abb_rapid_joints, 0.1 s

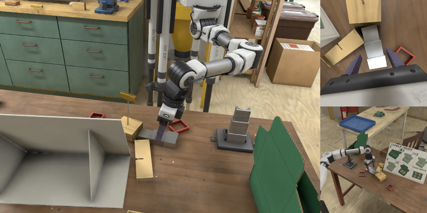R joints -10 90 85 80 81 87 50, 734 -338 54, -11 -18 -98, -86 50 0, 72. Torso joints 607. Base. Camera 1378 -547 609, -79 24 -56, 26 96 5
MoveAbsJ [-9.9,90.2,85.2,79.6,80.9,87.0,50.3], vmax, fine, tool0;
g_MoveTo 72.0;
Set_torso [607.4];
Set_base [0.0,0.0,0.0];

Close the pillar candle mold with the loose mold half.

MoveAbsJ [-10.2,88.6,86.5,80.4,82.3,85.3,49.9], vmax, fine, tool0;
